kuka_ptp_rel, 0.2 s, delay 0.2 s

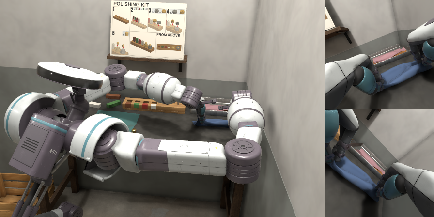R joints -24 103 72 101 86 -42 -2, 841 -475 861, 31 -8 -95, 86 44 24, 0, tips 22 54 154, 31 71 156, 6 59 154. L joints 141 -7 -90 89 51 -104 120, 757 -314 854, 28 -11 -96, -87 -45 -20, 0, tips 19 -48 153, 30 -64 155, 6 -73 153. Torso joints 166. Base. Camera -586 -866 1582, 78 46 -43, 52 -85 3

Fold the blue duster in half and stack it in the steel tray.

R: PTP_REL {A1 -0.03, A2 -0.68, A3 -0.27, A4 0.58, A5 -0.25, A6 0.23, A7 -0.06}
R: GRIP(0.6)
L: PTP_REL {A1 -0.48, A2 -0.29, A3 0.07, A4 0.31, A5 -0.01, A6 -0.26, A7 0.48}
